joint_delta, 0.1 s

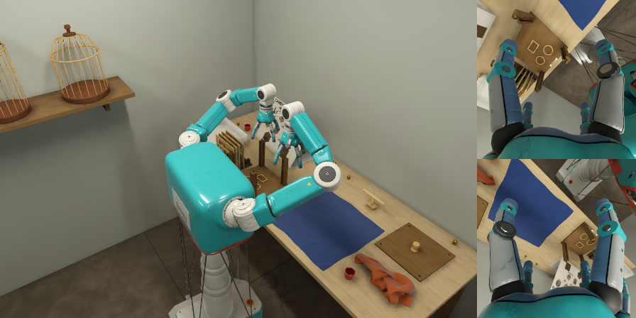R joints 107 46 -48 101 121 -116 1, 336 -115 464, 0 0 -100, 0 100 0, 126, tips 0 -73 123, 72 0 123, 0 72 123, -72 0 123. L joints 98 50 -49 100 -68 115 -10, 390 154 420, 0 0 -100, 0 -100 0, 126, tips 0 73 123, 73 0 123, 0 -73 123, -73 0 123. Torso joints 468. Base. Camera -433 -1092 1353, 38 71 -59, 87 -49 -2

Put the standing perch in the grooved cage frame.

R500499500498499499498500 L500499500497499501498500 B501500501
